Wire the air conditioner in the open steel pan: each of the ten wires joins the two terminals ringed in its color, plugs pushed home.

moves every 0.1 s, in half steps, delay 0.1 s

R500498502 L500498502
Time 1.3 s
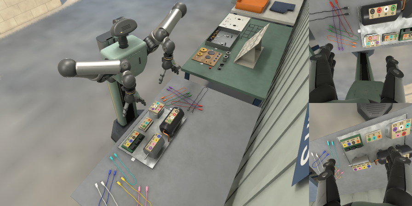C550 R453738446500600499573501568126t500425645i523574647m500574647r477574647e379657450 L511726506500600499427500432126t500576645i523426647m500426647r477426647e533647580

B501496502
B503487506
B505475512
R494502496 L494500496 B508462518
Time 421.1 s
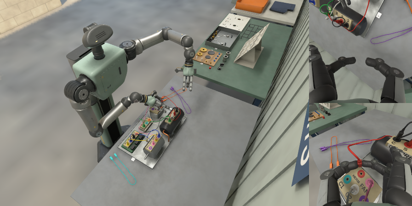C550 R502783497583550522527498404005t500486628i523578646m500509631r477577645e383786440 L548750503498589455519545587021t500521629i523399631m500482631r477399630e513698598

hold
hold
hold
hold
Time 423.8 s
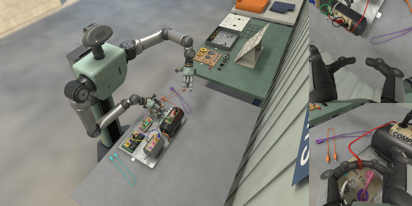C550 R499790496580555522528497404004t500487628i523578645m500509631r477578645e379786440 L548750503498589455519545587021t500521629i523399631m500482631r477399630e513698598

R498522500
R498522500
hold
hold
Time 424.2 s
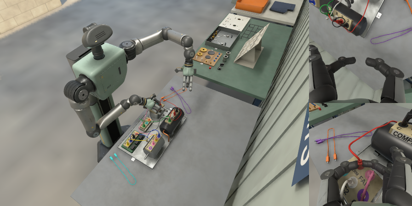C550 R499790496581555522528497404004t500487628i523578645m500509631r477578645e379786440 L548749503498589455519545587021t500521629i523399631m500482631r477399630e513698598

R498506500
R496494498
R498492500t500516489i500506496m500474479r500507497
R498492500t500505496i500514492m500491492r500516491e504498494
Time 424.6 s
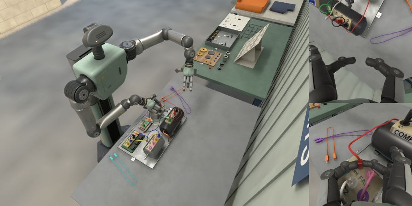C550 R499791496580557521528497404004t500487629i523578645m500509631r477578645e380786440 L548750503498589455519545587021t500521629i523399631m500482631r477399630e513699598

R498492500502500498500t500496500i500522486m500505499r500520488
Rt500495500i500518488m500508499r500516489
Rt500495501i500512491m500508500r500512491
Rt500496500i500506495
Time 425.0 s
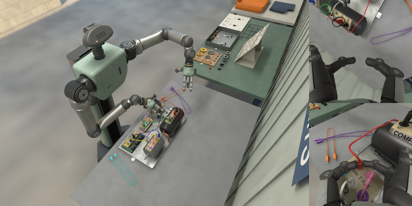C550 R499790496580556522528498404012t500484629i523598633m500514630r477597633e380786439 L548749503498589455519545587021t500521629i523399631m500482631r477399630e513698598

Rt500498500m500501500
R496496500t500499500
R498480500t500501500m500499500
R502464502
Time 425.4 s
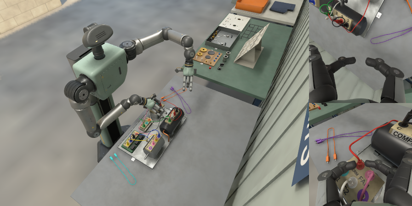C550 R499790496580556522528497404018t500481629i523603629m500517630r477602629e380786439 L548750503498589455519545587021t500521629i523399631m500482631r477399630e513698598

R502472500
R500488500
hold
Rt500501500m500498500
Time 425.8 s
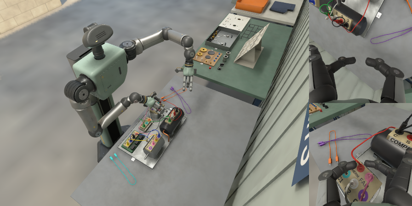C550 R499785496580556522528497404016t500483629i523603629m500516630r477602629e382786440 L548750503498589455519545587021t500521629i523399631m500482631r477399630e513698598

Rt500504500m500495500
hold
Rt500504500m500495500
Rt500504500m500495500
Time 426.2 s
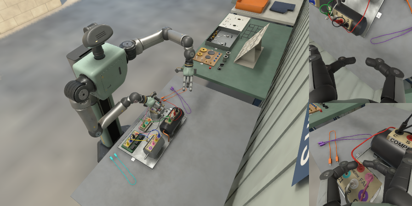C550 R499785496580556522528497404009t500485629i523603629m500512630r477602629e383786440 L548750503498589455519545587021t500521629i523399631m500482631r477399630e513698598

Rm500495500
Rt500504500m500495500
Rt500504500m500495500
Rt500504500m500495500
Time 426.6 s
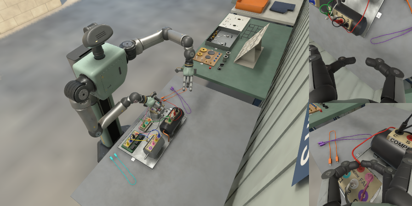C550 R499785496580556522528497404001t500489629i523603629m500507631r477602629e383786440 L548750503498589455519545587021t500521629i523399631m500482631r477399630e513698598

Rt500505500m500494500
Rt500505497i500499500m500492495r500499501
Rt500514490i500497503m500478483r500495504
Rt500522482i500494505m500468470r500494505
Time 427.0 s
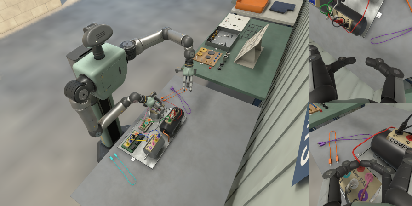C550 R499785496580556522528497404000t500490630i523602630m500506632r477602629e383786440 L548750503498589455519545587021t500521629i523399631m500482631r477399630e513698598

Rt500523481i500494505m500467467r500494505
Ri500492506m500468469r500494505
R496502500i500494504r500494505
R496506500i500497502m500468470r500493505
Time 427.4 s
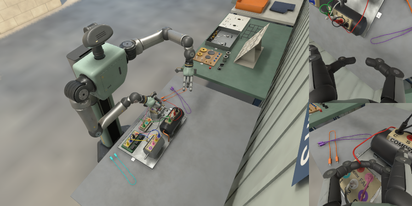C550 R499786496580556522528497404000t500492628i523591638m500505630r477595635e383786440 L548750503498589455519545587021t500521629i523399631m500482631r477399630e513698598

R496512498r500493504
R496516498i500502499r500495503
R496522500r500494503
R496528500r500493504
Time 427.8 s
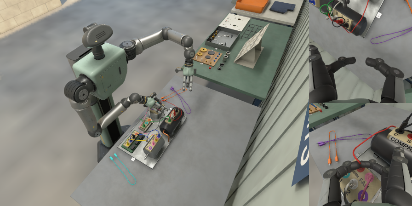C550 R499786496581555522528498404000t500492628i523587641m500505629r477587640e381786440 L548749503498589455519545587021t500521629i523399631m500482631r477399630e513698598

R496530498t500520484i500501499m500469472
R496532498r500495503
R494534498
Ri500498501
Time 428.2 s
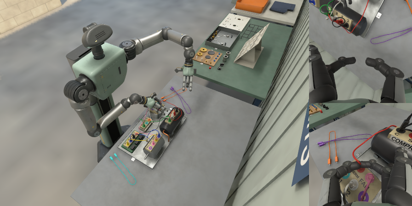C550 R500787496581554522528498404000t500493627i523588640m500505628r477580645e381786441 L548750504498589455519545587021t500521629i523399631m500482631r477399630e513698598

Rt500520486i500496502m500469474
hold
Ri500496502r500500499
R494530498i500496502
R494518498i500496502e502500492
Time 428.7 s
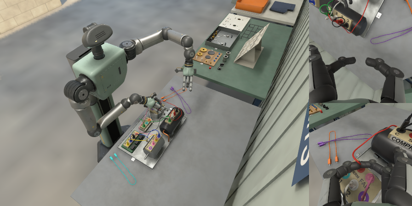C550 R500787496581554522528498404000t500493626i523584643m500505628r477579645e381786441 L548750504498589455519545587021t500521629i523399631m500482631r477399630e513698598

R494504498t500519486r500499500
R494502498t500513491i500504498m500478484r500505498
Rt500500498i500513492m500496496r500513493
Rt500490502i500515490m500511502r500520488
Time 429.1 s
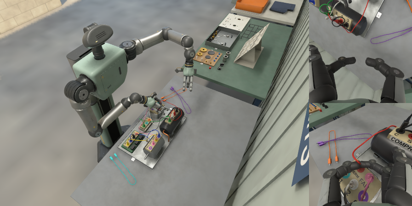C550 R500786496580556522528498404000t500492627i523583643m500504629r477581643e382786440 L548750503498589455519545587021t500521629i523399631m500482631r477399630e513699597

Rt500488502i500513491m500514502r500516489
Rt500488503i500512491m500516503r500512491
Rt500490502m500508502
Rt500497501m500502501
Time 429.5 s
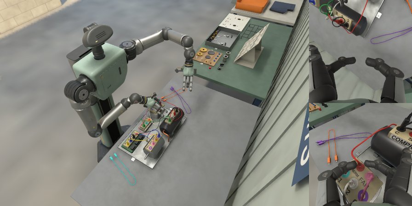C550 R499788496580556522528498404019t500481629i523600631m500518631r477599632e382786440 L548750503498589455519545587021t500521629i523399631m500482631r477399630e513698598

Rt500501500m500499500
Re517496477
R498496500e529490454
Re537486446
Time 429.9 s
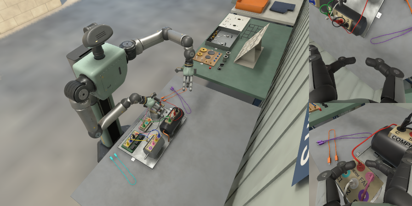C550 R499788496580556521528497404020t500480629i523603629m500518631r477602630e383786438 L548749504498589455519545587021t500521629i523399631m500482631r477399630e513698598

Re535486450
R496496500t500499500m500501500e535484454
R494478500e528488470
R490460499e521492489
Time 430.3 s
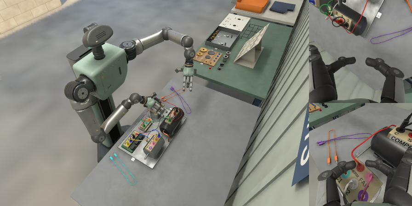C550 R499786496580556521527497404021t500480629i523603629m500519631r477602630e392782425 L548750503498589455519545587021t500521629i523399631m500482631r477399630e513698598

R478448495e523492485
R466442494500498498500e528484468
R461444490493490488500
R465446490487482477500e502472438
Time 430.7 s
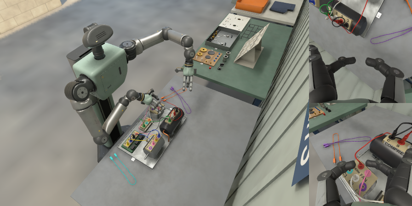C550 R493774494581553523530495405022t500480629i523603629m500519631r477602630e397778418 L548750504498589455519545587021t500521629i523399631m500482631r477399630e513698598

R471444486482474469500e474476435
R477446481478470465500e460470424
R474462467472466464500
R471472452468462462500
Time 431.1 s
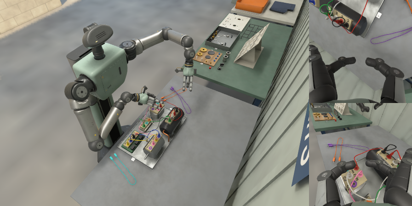C550 R489763490587537533545470416022t500480629i523603629m500519631r477602630e390771401 L548749503498589455519545587021t500521629i523399631m500482631r477399630e513698598

R469482442466458466500
R466486438466454470500
R464488432465452476500
R462490424465452482500
